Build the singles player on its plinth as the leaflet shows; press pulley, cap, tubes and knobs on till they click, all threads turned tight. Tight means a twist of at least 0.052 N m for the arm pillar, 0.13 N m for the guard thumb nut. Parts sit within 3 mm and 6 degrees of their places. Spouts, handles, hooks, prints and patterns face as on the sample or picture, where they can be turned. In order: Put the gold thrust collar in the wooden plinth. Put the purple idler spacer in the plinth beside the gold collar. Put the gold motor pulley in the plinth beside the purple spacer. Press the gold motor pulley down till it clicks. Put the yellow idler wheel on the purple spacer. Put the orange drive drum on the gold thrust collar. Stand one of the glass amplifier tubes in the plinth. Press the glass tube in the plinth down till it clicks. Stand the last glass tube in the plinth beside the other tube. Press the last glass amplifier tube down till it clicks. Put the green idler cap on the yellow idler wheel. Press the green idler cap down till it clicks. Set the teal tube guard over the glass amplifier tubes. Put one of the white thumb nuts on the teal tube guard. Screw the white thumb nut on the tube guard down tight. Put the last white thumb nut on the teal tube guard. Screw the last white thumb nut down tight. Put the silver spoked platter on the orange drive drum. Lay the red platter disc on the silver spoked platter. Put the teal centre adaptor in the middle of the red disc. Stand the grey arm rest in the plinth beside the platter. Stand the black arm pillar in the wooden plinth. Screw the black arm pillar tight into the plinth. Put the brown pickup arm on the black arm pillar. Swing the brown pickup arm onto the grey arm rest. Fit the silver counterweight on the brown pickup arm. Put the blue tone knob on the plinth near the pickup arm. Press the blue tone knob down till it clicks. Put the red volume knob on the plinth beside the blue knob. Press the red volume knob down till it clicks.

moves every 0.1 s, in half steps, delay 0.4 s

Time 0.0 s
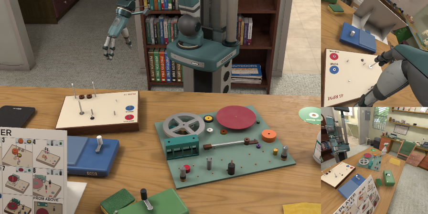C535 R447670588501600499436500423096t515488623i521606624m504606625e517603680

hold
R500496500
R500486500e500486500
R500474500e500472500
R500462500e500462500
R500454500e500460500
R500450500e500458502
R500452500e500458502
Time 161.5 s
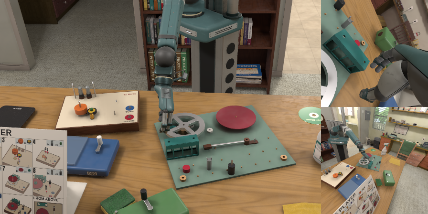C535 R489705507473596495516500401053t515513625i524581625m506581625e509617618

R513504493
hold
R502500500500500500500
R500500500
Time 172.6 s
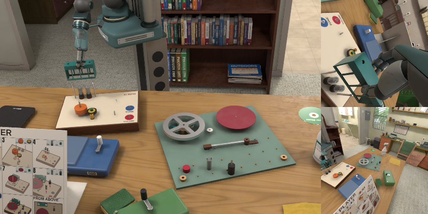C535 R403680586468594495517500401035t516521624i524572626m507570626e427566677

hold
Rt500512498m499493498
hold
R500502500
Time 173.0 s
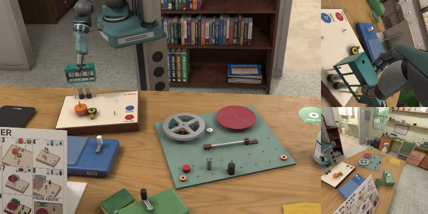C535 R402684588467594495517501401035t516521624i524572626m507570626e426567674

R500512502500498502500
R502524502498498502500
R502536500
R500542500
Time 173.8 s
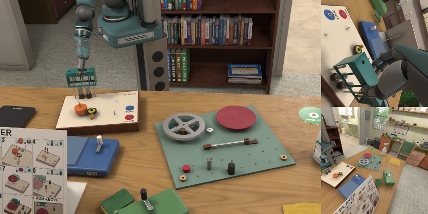C535 R402692588466594494518500402035t516521624i524571626m506569626e424569668

R500526502
R500518502
R500516500
R500518500
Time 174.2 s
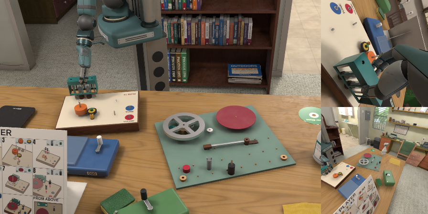C535 R402701588466594494518500402035t516521624i524571626m506569626e422572661

R500512500
hold
hold
hold
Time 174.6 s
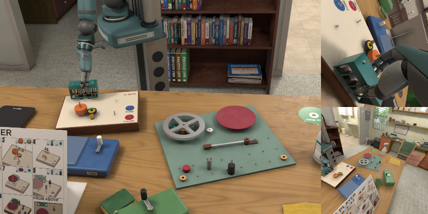C535 R402705588466594494518500402035t516521624i524571626m506569626e421575656

Rt499513497i499493498m500494498
Rt500507499i499497499m500497499
Rt501500500i500501500m500499500
Rt501498500i500502500m500502500
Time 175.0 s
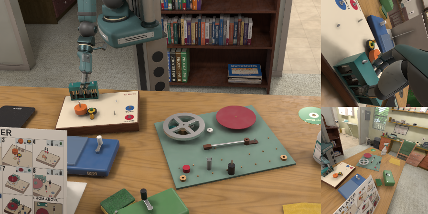C535 R402706588466594494518500402035t516521624i524571626m506569626e420576654

Rt500496500i500504500m500504500
Ri500503500
hold
Rt500501500m500503500
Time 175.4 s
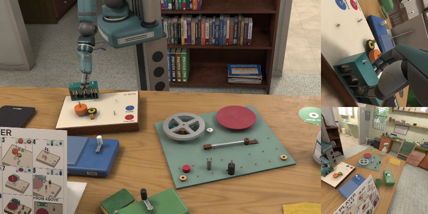C535 R402706588466594494518500402037t516519625i524572626m506570626e420576654

hold
R500490502t499502500
R502468500
R507450496500500498500
R518442490497500496500
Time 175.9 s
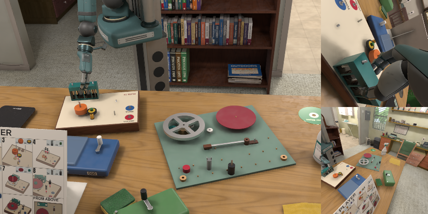C535 R402706588466594494518500402043t516517624i524576625m506575626e421575655

R540456478496502491500t500489500i500511500m500511500
R564482463494502483500t500488500i500512500m500512500
R580504453494504479500
R588514450495504476500
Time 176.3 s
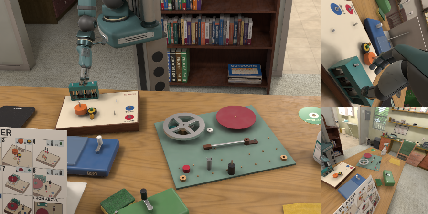C535 R403699587467594494518500402043t515518624i524576626m506576626e422572660

R590516449495506476500
R592518451495506476500
R592518451495506476500
R592518451495508475500
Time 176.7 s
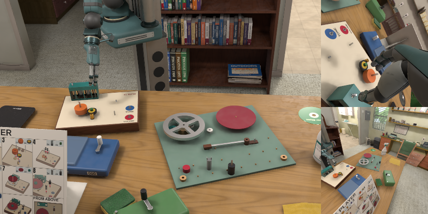C535 R420696578480598490514493401065t515507624i524587626m507587626e427572659

R592518451497508474500
R592518451497508474500
R592518451499508476500
R590518449499510476500
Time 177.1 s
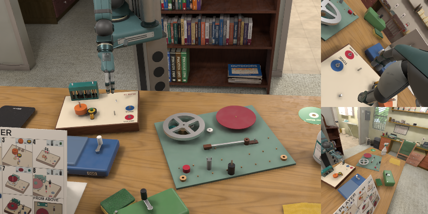C535 R437700568495599489509489401066t515506624i524587626m507587626e432576652

R590518449499510474500
R590518451499510474500
R590518451501510475500
R588518452503512475500
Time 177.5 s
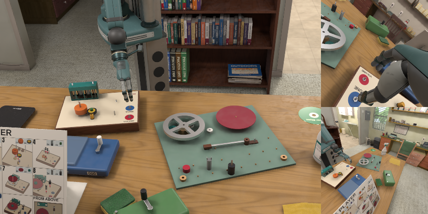C535 R457703557513598488500488401066t515506624i524587626m507587626e438583643

R588518452503512473500
R588518450503512473500
R586518452503512475500
R583518455503512475500
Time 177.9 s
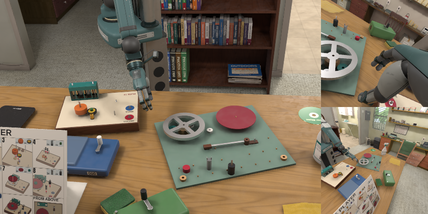C535 R477707546530595487490490401066t515506624i524587626m507587626e446591635

R568514462504510479500
R549510472503508485500
R527506482500504492500
R511500494499502496500
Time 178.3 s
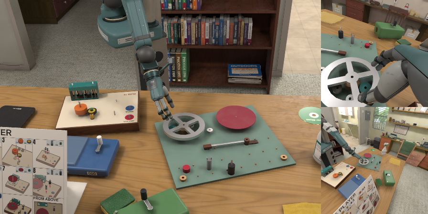C535 R499712534548587486478497403066t515506624i524587626m507587626e456605628

R502500500
hold
hold
hold
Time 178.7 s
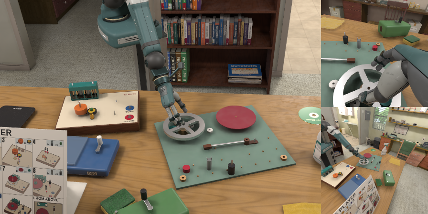C535 R506713530553583486474500403066t515506624i524587626m507587626e459610626

hold
R498498500
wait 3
R498514500
R498528500
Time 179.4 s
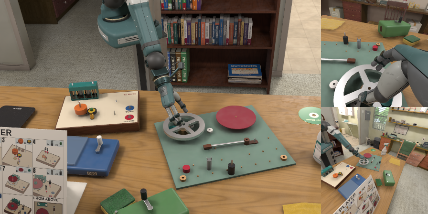C535 R506713530554583486474500403066t515506624i524587626m507587626e459610626

R498532498
R498528500
R500524500
R500520500
hold
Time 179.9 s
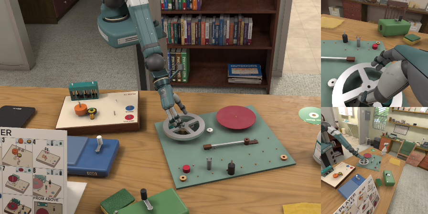C535 R506717530554583486474500403066t515506624i524587626m507587626e460614624

hold
Rt500505500i500494500m500495500
R500500500i500490500
Rt500505500i500495500m500495500
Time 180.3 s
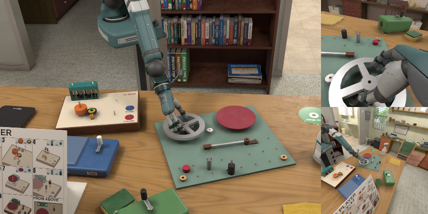C535 R506722530554583486474500403066t515506624i524587626m507587626e460616623

Rt500504500i500495500m500494500
Rt500504500
Rt500504500
Rt500501500m500499499
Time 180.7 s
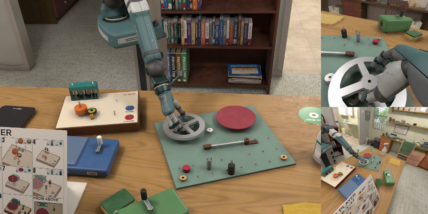C535 R506722530554583485474500403059t515509624i524582626m506584626e460616623

Rt500507499i499496499m500495498
Rt500500499i500499500m500499500
Rt500507500i500497500m500496500
Rt500499501i500502501m500502501
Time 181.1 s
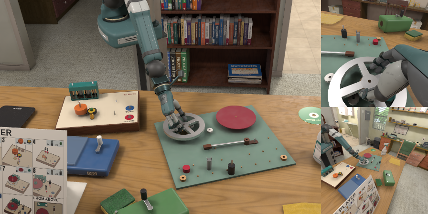C535 R506722530554583485474500403049t515514624i524578626m506578626e460617623

Ri500502500
Rt500497500
R500500500499494506500
R502500500498490513500
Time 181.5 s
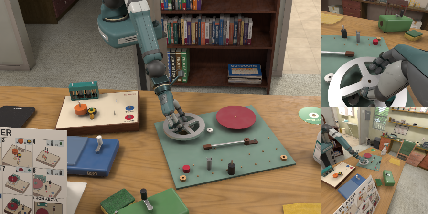C535 R506722530554583485474500403041t515519624i524575625m506575625e460617623

R504500499499486516500
R504500499500482518500
R504500499498480521500
R504498499498480521500
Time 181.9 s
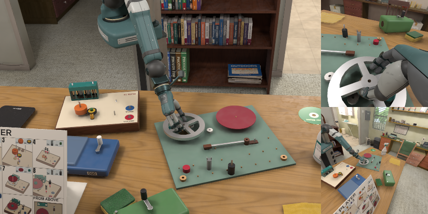C535 R506722530550585487478498403046t515516624i524577625m506577626e460617623

R504500501500480520500
R504500499500478520500
R504502499498478521500
R504502499500478520500
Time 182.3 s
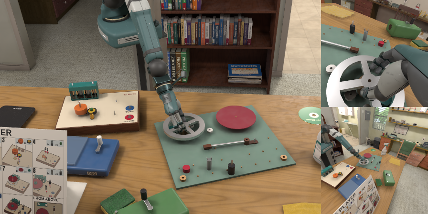C535 R506722530540591492490496401046t515516624i524577625m506577626e461617623

R504504501500478520500
R504504501500478518500i500499500
R505506503500478518500
R506508501502478518500
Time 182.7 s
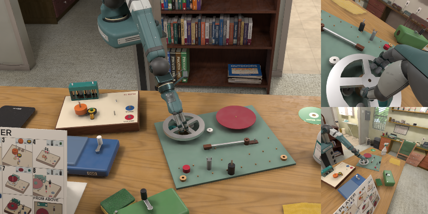C535 R506722530527596496507494400047t515516624i524578625m506577626e461618623

R504510501502478520500t499501500i500498500
R505510503502478518500
R505512503503482516500
R503514504502486512500t498505500i500495501m500495500
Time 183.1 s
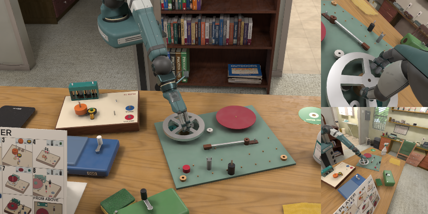C535 R507722530513599498524495403047t516516624i524578625m506577626e462619623

hold
Ri500495500m500494500
Rt498505500i500494500m500494500
Rt499500500i500493500m500494500
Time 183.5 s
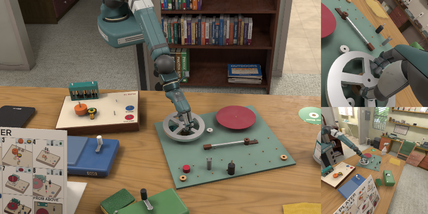C535 R507721529502600499537498407047t517516624i524578625m506577626e463621623

R499514504i500494500m500494500
Ri500493500m500494500
Ri499491499m500499500
hold
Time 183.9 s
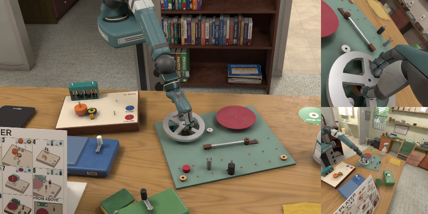C535 R507722529501600498539498408040t516519625i524578626m506569626e463621623

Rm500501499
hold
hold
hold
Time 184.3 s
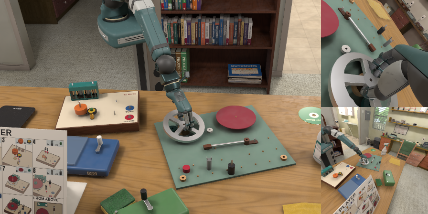C535 R508722529501600498539498408040t515517625i524576626m507567626e463621623

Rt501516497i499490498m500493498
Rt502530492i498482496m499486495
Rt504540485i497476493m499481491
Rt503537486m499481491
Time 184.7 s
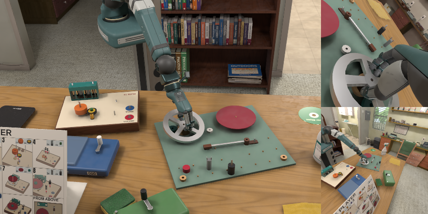C535 R508722529501600498539498408040t515517625i524576626m506568625e463621623

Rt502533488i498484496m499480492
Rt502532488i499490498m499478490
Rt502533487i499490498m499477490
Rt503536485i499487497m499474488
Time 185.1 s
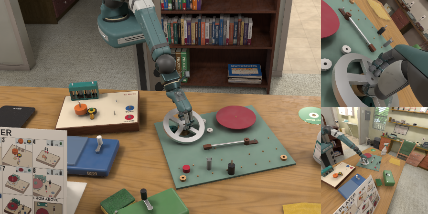C535 R508721530501600498539498408027t516525623i523567624m506567625e463621623

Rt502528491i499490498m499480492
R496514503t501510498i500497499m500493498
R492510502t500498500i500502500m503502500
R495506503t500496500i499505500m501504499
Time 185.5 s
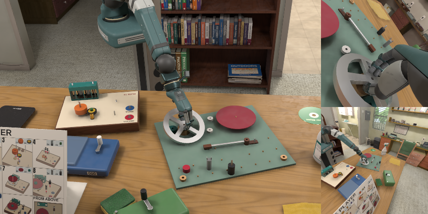C535 R508721529501600498540498408025t516526623i523565624m507567626e463620623

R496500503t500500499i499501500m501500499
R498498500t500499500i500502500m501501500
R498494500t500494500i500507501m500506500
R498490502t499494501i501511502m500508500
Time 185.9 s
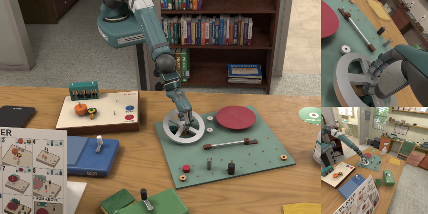C535 R507721530500600499540499408027t516524624i523565624m506569626e463620623

R500484500i501507502m500506500
R500478500m500501500
R500474500
R500482500
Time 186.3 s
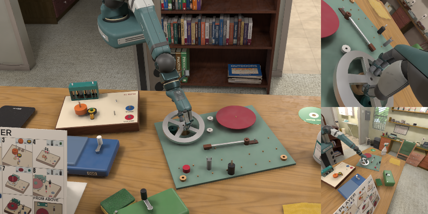C535 R507720530500600500539500408035t516521624i523570624m507573626e463620623

hold
hold
Ri500501499
hold
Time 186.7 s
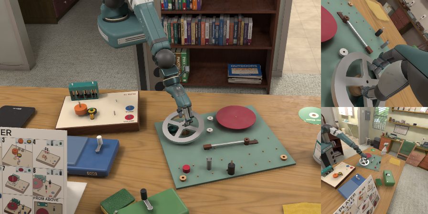C535 R507715530500600500539500408042t515518624i524575626m507576626e463617624

hold
hold
hold
R502502487495500497500t500503500m500498499
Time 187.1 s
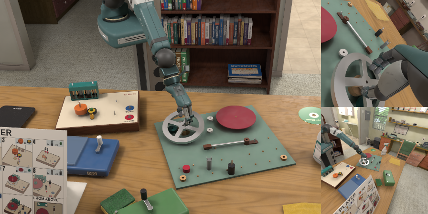C535 R507715530500600500539500408042t515518624i524575625m507576626e463617624

R505506473489500496500t501511499i499496500m500494499
R506510468487500495500t500504499i500499500m500498499
R507510474489500494500t501512498i499494500m499494499
R503514485t499496501i500499501m500501501
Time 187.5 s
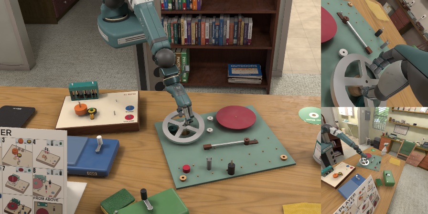C535 R507715530500600499539499408042t515518624i524576625m507576626e463617624

R501516496498500498500m500501501
R500510500i501501500
R501504504
R501504506
